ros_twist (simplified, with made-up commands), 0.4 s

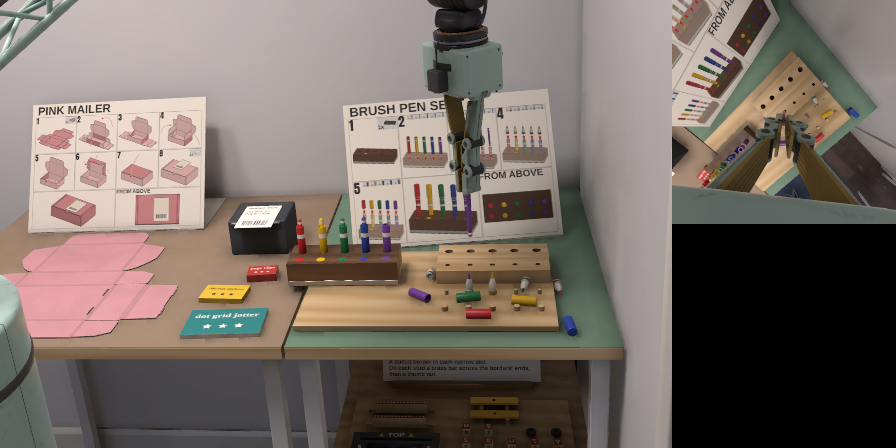R 732 -612 979, 1 -2 -100, -80 -60 0, 6. Base. Camera -761 -641 1519, 91 16 -38, 14 -99 -9

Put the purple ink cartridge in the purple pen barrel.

twist: {linear: {x: 0.025, y: 0.260, z: 0.068}, angular: {x: 0.00, y: 0.01, z: 0.44}}
gripper: {position: 0.000}
cmd_vel: {linear: {x: 0.000, y: 0.000}, angular: {z: 0.000}}
